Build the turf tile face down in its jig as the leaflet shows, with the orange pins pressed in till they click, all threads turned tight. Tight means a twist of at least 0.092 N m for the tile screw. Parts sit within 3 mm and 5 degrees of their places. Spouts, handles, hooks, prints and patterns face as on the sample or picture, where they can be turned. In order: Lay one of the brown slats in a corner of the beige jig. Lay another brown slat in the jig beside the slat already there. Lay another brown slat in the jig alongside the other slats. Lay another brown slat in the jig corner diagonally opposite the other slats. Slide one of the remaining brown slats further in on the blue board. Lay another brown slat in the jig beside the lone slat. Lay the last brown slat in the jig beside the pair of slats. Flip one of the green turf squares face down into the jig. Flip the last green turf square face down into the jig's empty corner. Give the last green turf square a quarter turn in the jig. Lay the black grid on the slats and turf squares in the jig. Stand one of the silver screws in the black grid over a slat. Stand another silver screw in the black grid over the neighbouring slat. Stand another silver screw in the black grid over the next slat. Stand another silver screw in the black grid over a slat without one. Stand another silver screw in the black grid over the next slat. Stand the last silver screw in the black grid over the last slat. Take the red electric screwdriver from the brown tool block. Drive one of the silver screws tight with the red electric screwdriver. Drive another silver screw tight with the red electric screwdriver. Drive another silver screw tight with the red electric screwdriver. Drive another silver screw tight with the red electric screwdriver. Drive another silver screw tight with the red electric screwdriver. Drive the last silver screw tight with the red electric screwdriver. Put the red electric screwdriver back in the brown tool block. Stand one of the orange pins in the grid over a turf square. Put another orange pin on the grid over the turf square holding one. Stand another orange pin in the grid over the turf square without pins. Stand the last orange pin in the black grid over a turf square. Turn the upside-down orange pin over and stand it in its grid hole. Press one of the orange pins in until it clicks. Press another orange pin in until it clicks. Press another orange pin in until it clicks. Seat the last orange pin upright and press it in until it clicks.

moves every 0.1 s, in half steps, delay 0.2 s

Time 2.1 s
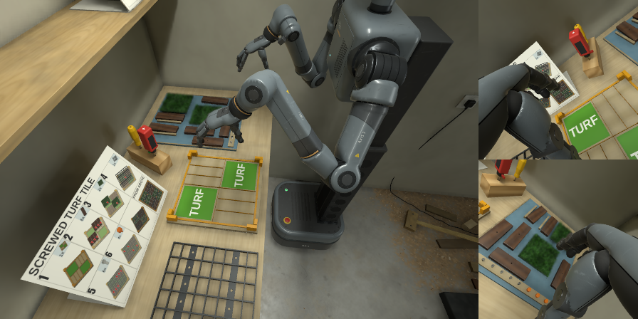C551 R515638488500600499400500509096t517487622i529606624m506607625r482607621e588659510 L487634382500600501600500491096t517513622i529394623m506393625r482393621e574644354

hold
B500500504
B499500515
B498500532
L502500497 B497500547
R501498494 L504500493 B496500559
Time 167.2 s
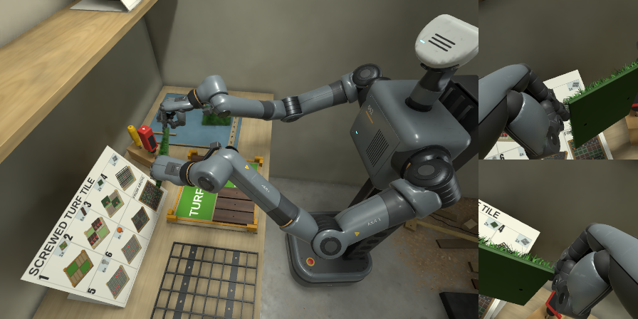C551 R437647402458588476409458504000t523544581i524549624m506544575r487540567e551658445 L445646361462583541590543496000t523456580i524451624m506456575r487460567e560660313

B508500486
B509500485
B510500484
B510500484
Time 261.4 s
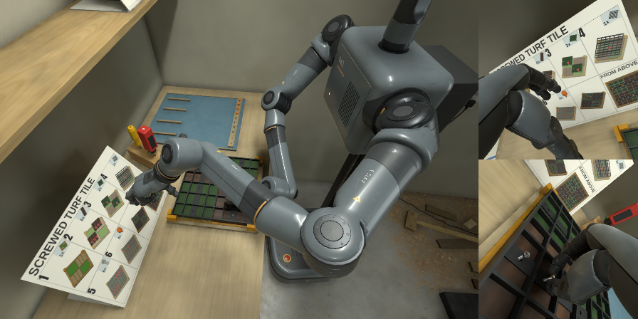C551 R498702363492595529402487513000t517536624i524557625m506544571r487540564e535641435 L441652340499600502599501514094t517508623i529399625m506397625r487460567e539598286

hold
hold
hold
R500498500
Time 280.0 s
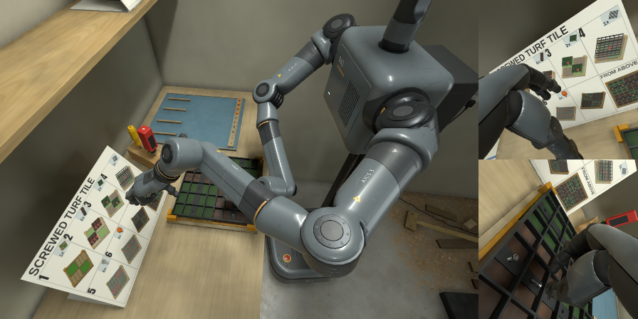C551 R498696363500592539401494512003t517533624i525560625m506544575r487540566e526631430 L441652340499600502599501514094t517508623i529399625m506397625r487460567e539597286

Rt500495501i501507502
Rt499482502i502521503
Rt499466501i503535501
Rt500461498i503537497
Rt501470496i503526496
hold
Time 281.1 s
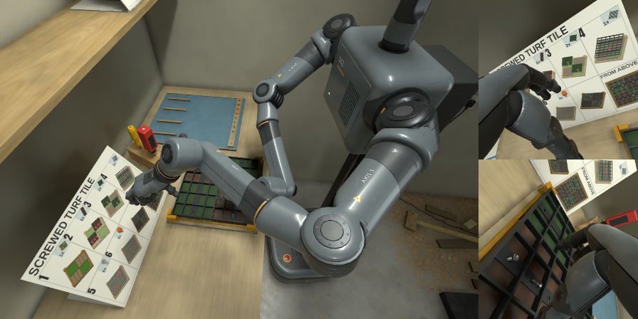C551 R498696363499592539401494512071t517487622i529606624m506544575r487540566e526631430 L441652340499600502599501514094t517508623i529399625m506397625r487460567e539597286

hold
R501502503493502500500t500509502i500497501
R501504505485504503500t500514502i499492502
R499508509475506504500t500517498i499489501
R501510510467508502500t500512495i499488501e495512553
R500510512462510501500t500511489i499490497e498512559
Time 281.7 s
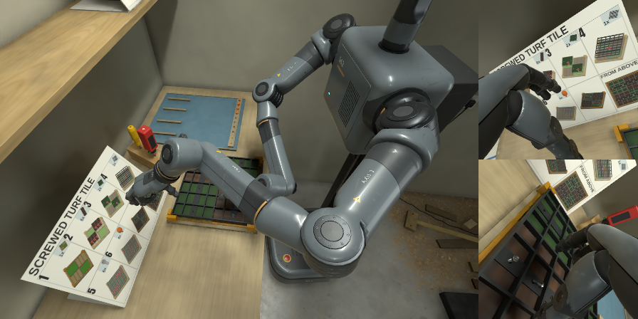C551 R498697363499595532401494515058t517497624i528600625m506544575r487540566e526631433 L441652340499600502599501514094t517508623i529399625m506397625r487460567e539597286

R500510512464510502500t500512486i499489491
R500512512464510502500t500511489i499489486
R501512510464510502500t500510494i499490487
R501512510464510502500t500509498i499490492
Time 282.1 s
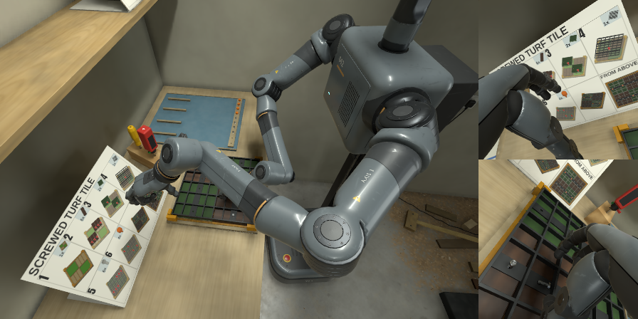C551 R499699365500600506403498523034t517514611i527584620m506544575r487540566e526634445 L441652341499600502599501514094t517508623i529399625m506397625r487460567e539597286

R503514511464508502500t500512499i499490496
R502514513464508502500t500510500i499491499e519510555
R500512512464510502500i499489500e519508550
R500510507471508502500t500503500i500495500e518510541
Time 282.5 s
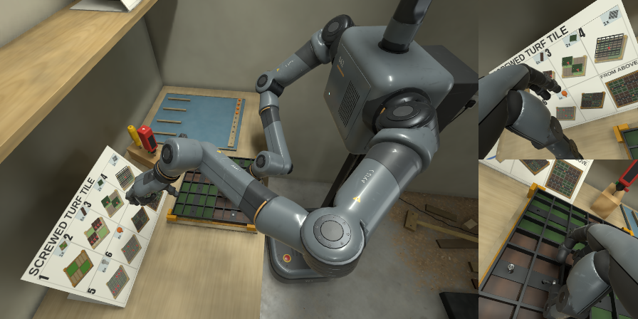C551 R499702366498598478405504529015t517526608i526571609m506544575r487540566e530638457 L441652340499600502599500514094t517508623i529399625m506397625r487460567e539597286

R501508505478506501500i500495500e515508527
R501504503t500496499i500496499e510504515
Rt501506496i499487494m500500498r500500498
Rt499500500i500499500m500500501r500500501
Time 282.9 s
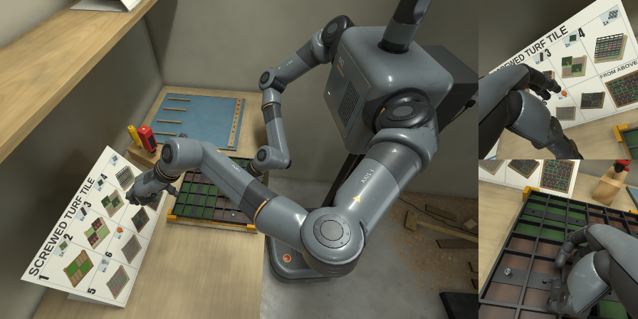C551 R499704367495592460406510534006t517531608i525564609m506544575r487540566e533640466 L441652341499600502599500514094t517508623i529399625m506397625r487460567e539598286

Rt501506498i500494498m500500499r500500499
Rt499498502i500506503m500500501r500500501
hold
hold
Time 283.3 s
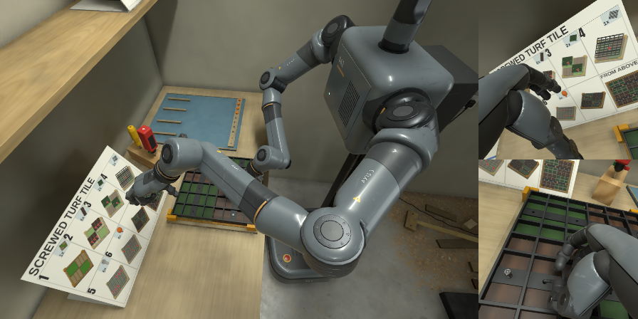C551 R499704367495591460406510534001t518533606i525557607m506544574r487540566e534640466 L441652340499600502599501514094t517508623i529399625m506397625r487460567e539597286

hold
hold
R501508498
R502516497
R502518497
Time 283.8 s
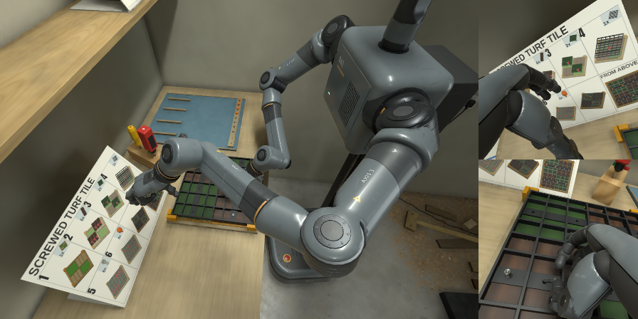C551 R499704367495592460406510534005t517531608i525561609m506544575r487540566e534640466 L441652340499600502599501514094t517508623i529399625m506397625r487460567e539597286

R501514498
R500512500
R499510502
R499510502
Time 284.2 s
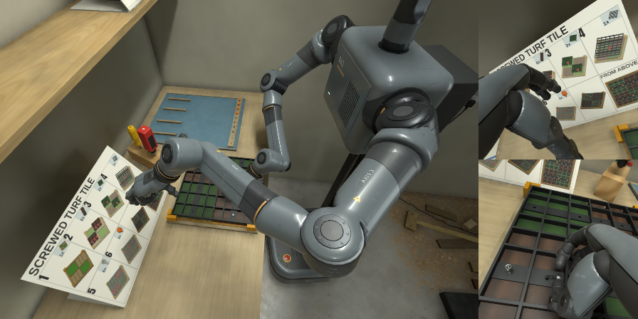C551 R499707366495592460406510534005t517531608i525561609m506544575r487540566e535641465 L441652340499600502599501514094t517508623i529399625m506397625r487460567e539597286

R499510502
hold
Ri500502501
hold
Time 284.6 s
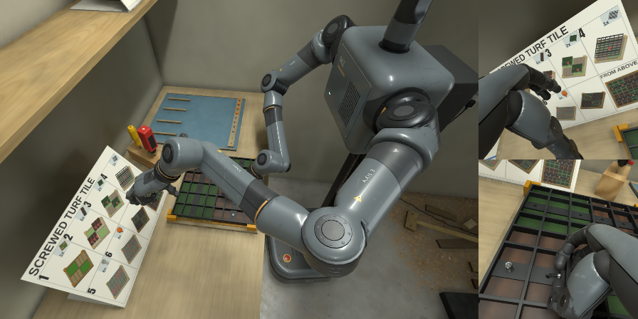C551 R500708366495591460406510533004t517531607i525560608m506544575r487540566e535642465 L442651341499600502599501514094t517508623i529399625m506397625r487460567e539597286

hold
R499506502t500501500i500500501
R498504503t500502500
R496502502t501505498i500496498m500500499r500500499
R496500502t501509497i499493497m500500497r500500497
hold
R499502502t500503500i500498500m500500497r500500497
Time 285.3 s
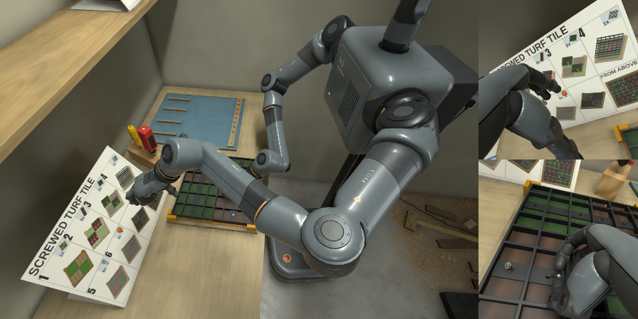C551 R499708366495591460406510533001t518534607i525558608m506544574r487540566e535642465 L441652340499600502599501514094t517508623i529399625m506397625r487460567e539598286

Rt499498501i500502501m500500497r500500497
R502504501t500498501i500503501m500500497
Rm500500499r500501500
Rt500498501m500500502r500500502
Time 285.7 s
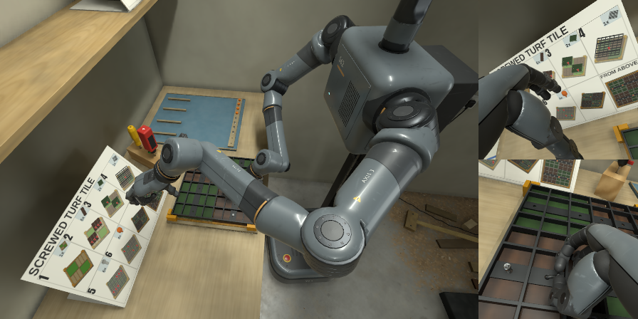C551 R499708366495591460406510533000t518536607i525557608m506544570r487540562e535642465 L441652340499600502599501514094t517508623i529399625m506397625r487460567e539597286

hold
Rm500500503r500500502
Rt500501500i500499500
Rt500503499i500498499m500500499r500500499
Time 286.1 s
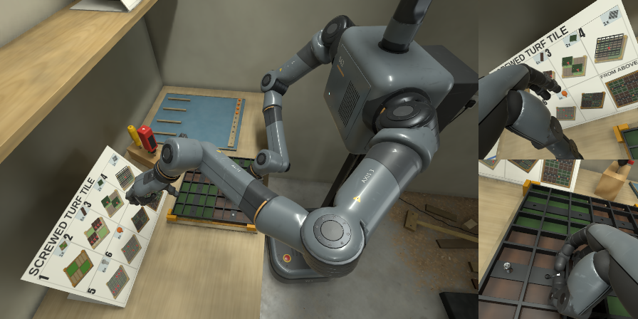C551 R499708366495591460406510533000t518536607i525558608m506544571r487540563e535642465 L441652340499600502599501514094t517508623i529399625m506397625r487460567e539597286

Ri500497499m500500497r500500497
R499502502
Ri500498500m500500497r500500497
Rm500500497r500501497
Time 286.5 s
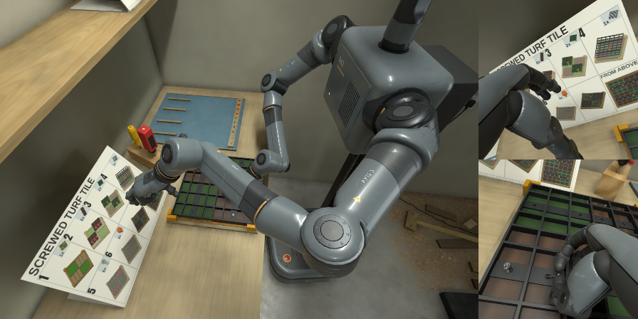C551 R499708366495592460406510533000t518537606i525557607m506544570r487541562e535642465 L441652340499600502599501514094t517508623i529399625m506397625r487460567e539597286

Rm500500497
Ri500498499m500500497
R500498500t500502500r500501499
R500494500
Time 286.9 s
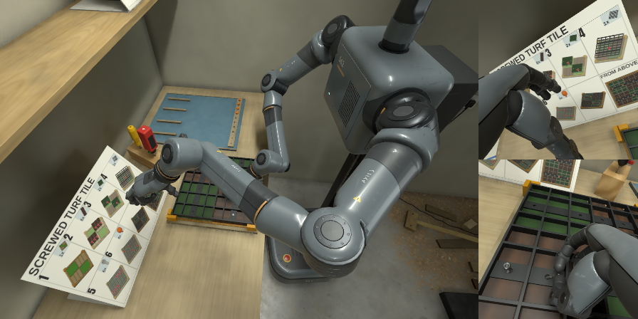C551 R499708366495591460406510533000t518537606i525556608m506544567r487542559e535642465 L441652340499600502599501514094t517508623i529399625m506397625r487460567e539597286

R500490500
R500486500t500501500e492492502
R500484500i500498500m500500502r500499501
R500484500r500499502
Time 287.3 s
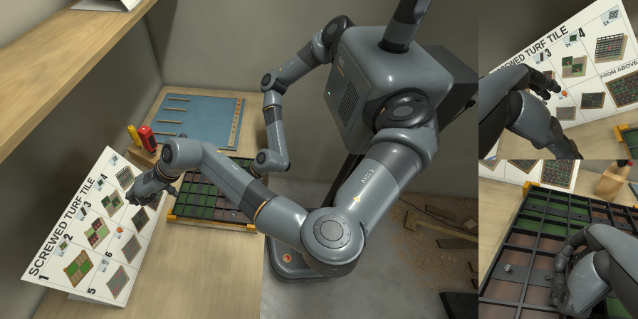C551 R499707367495592460406510534000t517537607i525556608m506544565r487542558e535642465 L441652340499600502599500514094t517508623i529399625m506397625r487460567e539597286

R500488500m500500503
R500490500i500498499r500500502
hold
hold
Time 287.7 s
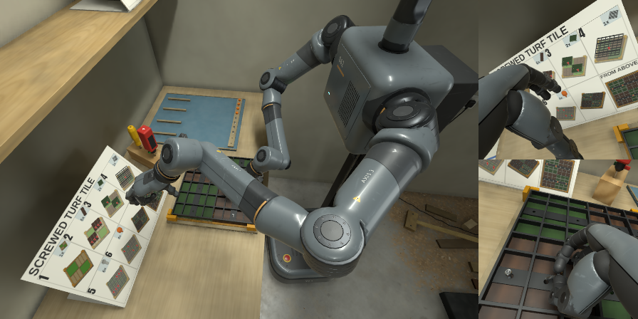C551 R499704367495592460406510534000t517537607i525556609m506544568r487541560e534640466 L441652340499600502599501514094t517508623i529399625m506397625r487460567e539597286

hold
R501492498503496502500 L511504502501498494500
R501484498509492505500 L521508503504494486500
R499484497517486510500 L530512501507490476500
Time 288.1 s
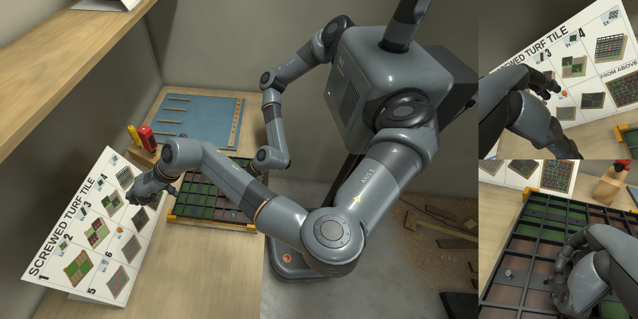C551 R499703367495592460406510534000t517537607i525556609m506544568r487542561e534640466 L441652340499600502599501514094t517508623i529399625m506397625r487460567e539597286

R499488495524480514500 L535516499508488470500
R500492493526478515500 L536516498507486467500
R500492493526478515500e475480479 L536518498508486466500
R501494494526478515500e476480477 L536518498508486466500
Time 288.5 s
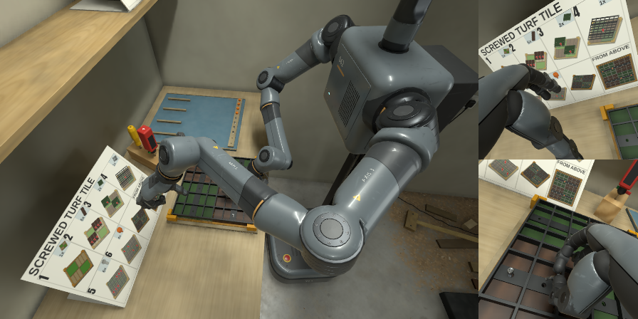C551 R499700366491596472402498522000t517537607i525556609m506544568r487542561e531638463 L449655341518598508596481522094t517508623i529399625m506397625r487460567e538597286

R500496496526478515500 L536518498508486466500
R500496496526476515500 L538518499510486467500
R501496494526476515500 L539518497509486468500
R501498494526478515500 L537520496507488467500
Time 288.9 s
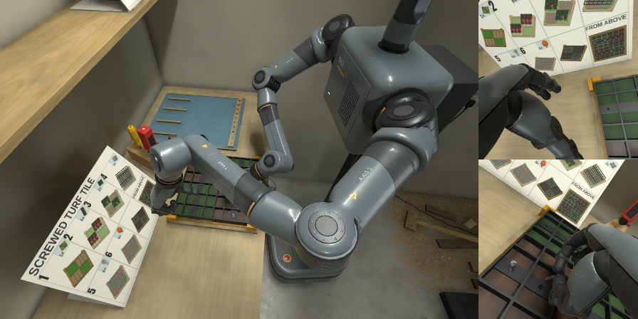C551 R498699366483598489401483503000t517537607i525556609m506544568r487542561e526634459 L458658340541590517585456530094t517508623i529399625m506397625r487460567e536597288

R501498494526478515500 L537520496508488466500
R500498496526478515500e483480474 L539520497508486466500
R500498496526478515500 L539520497508486466500
R501498494526478515500 L538520499509486468500
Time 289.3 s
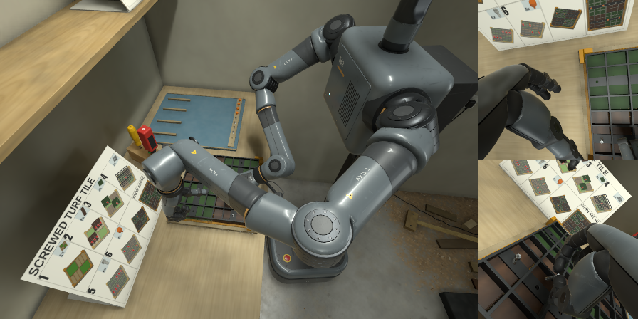C551 R498699365472596504405473482000t517537607i525556609m506544568r487542561e523631454 L467662340559576527568435534094t517508623i529399625m506397625r487460567e535599290

R500498496526478515500 L538520499509486468500
R500498496526478515500 L539520497507486467500e496508507
R503500495526478515500 L540522495508488466500
R502500497526476515500 L539522497508488466500
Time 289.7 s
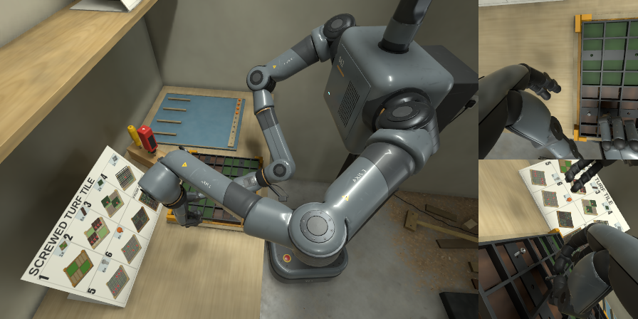C551 R498698364459590517414468461000t517537607i525556609m506544568r487542561e521628449 L476666340572557539546418535094t517508623i529399625m506397625r487460567e535602291

R502502497526476515500 L540522498508486466500
R500502496526478515500e491482476 L540520498509486468500
R502504497526478515500 L541520496509486468500
R502506497524478514500 L541522496507486467500
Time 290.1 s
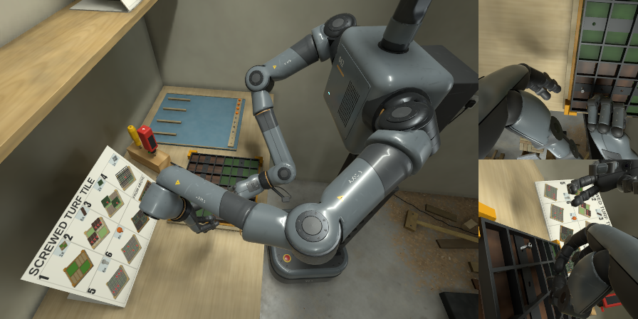C551 R497699364445580525426469440000t517537607i525556609m506544568r487542561e519625445 L484670340580534550519408533094t517508623i529399625m506397625r487460567e535605293

R501510498523480513500e506510497 L541522496508488466500
R500516500517486510500e513522505 L540522498510488467500
R499518502510492506500e513522505 L542522499509486468500
R500512500503496502500 L543522497507486467500e503512502
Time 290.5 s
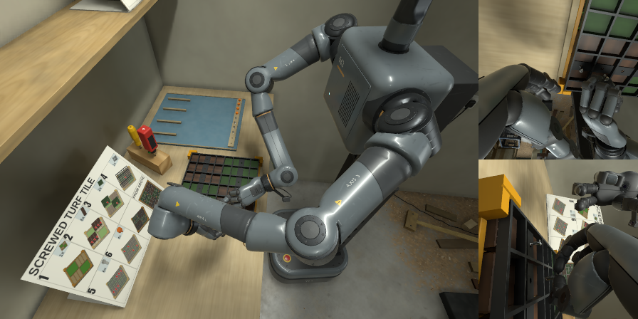C551 R497700363433568529440473424000t517537607i525556609m506544568r487542561e518623441 L494674339580511559492404527094t517508623i529399625m506397625r487460567e536610294

L544522495508486466500e501510505
L541520496509486468500
L542522499509488468500
L535516499506490473500
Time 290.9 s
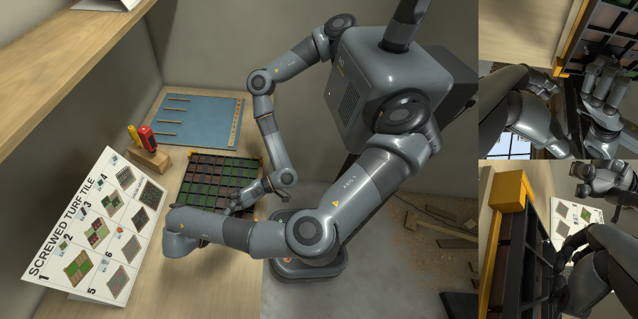C551 R497702363431566529443474422000t517537607i525556609m506544568r487542561e520626442 L503678339573487568466408519094t517508623i529399625m506397625r487460567e537614294

L525510501504492481500
L513506501
L503502499501500498500
hold
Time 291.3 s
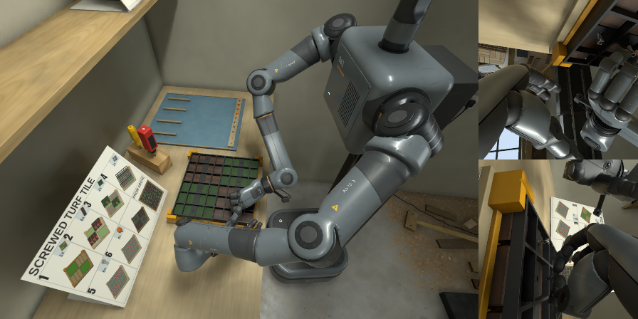C551 R497702363431566529443474422000t517537607i525556609m506544568r487542561e520626442 L509680339565473572450414513094t517508623i529399625m506397625r487460567e539619295

hold
hold
hold
hold
hold
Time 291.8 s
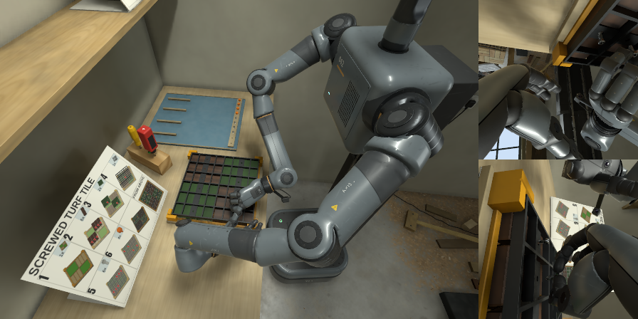C551 R497702363431566529443474422000t517537607i525556609m506544568r487542561e520626442 L509680339564472571449415512094t517508623i529399625m506397625r487460567e539620295

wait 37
R501486503 L501500514498500499500
R501472510 L500500532497498498500
R497472542496502502500 L498500552495496497500
R493482577494506503500e486480561 L496500567493496496500
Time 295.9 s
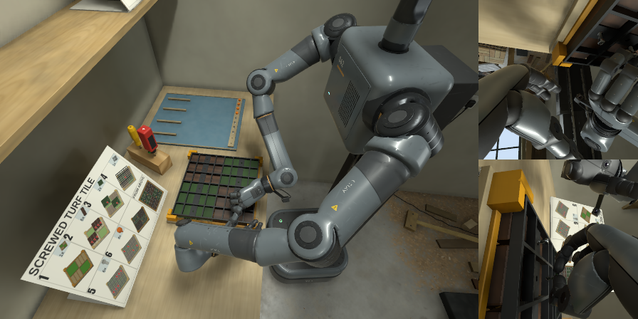C551 R497701363431566529443474422000t517537607i525556609m506544568r487542561e520626442 L509681340564473572449415513094t517508623i529399625m506397625r487460567e539620295

R492492597494508503500e488478572 L496500574493496496500
R493498604493508505500e495480576 L495500576492496498500
R492500606493508505500t501502499i500497498e502480577 L495498573492496498500
R493500604493508505500t501503499e504478576 L496498571493496496500
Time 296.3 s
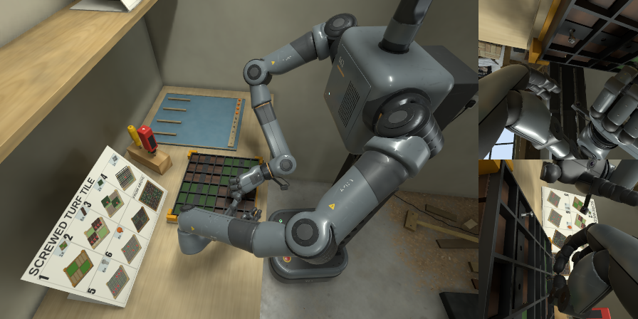C551 R496697375431567529441471425000t517537607i525556609m506544568r487542561e517621454 L508681351562474574447417515094t517508623i529399625m506397625r487460567e538621298

R494502603494508503500m500500499r500500499 L497500570493496496500
R491502603494508503500i500496498m500500498r500500498e526488587 L497502570492496498500
R491502603493508505500e536490590 L496500571492496498500
R493502604491508504500t501502499i500497498e543486590 L496500574492496498500
